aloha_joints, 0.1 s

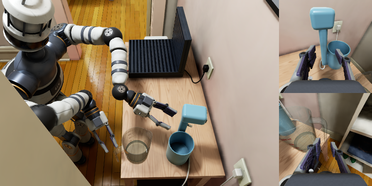R joints 143 18 50 129 -117 -95 151, 444 -198 826, 64 -51 -57, -65 -76 -5, 31. L joints 128 2 67 77 -146 -60 100, 659 -52 912, 93 -9 -35, -9 -100 0, 60. Torso joints 376. Camera 667 -494 1654, -18 58 -80, 96 29 0
[2.227, 0.027, 1.165, 1.352, -2.546, -1.050, 1.744, 0.50, 2.491, 0.315, 0.868, 2.251, -2.048, -1.661, 2.644, 0.26, 0.376]

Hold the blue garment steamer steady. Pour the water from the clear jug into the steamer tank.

[2.227, 0.028, 1.163, 1.353, -2.550, -1.050, 1.747, 0.50, 2.492, 0.317, 0.869, 2.252, -2.047, -1.659, 2.642, 0.26, 0.376]
